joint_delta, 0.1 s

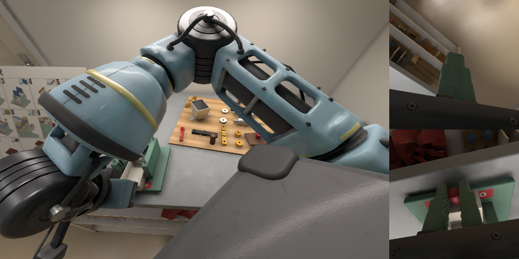R joints 142 5 -105 112 -84 85 -32, 400 -7 35, 21 -21 -95, 70 72 -1, 14. L joints 164 69 -96 113 120 -115 35, 374 362 247, 0 0 -100, 26 97 0, 0. Torso joints 362. Base. Head -42 44. Camera 191 -55 387, 54 -48 -69, -67 -75 0

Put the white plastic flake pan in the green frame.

R505539482497490491457486 L500500500500500500500501 B500500500
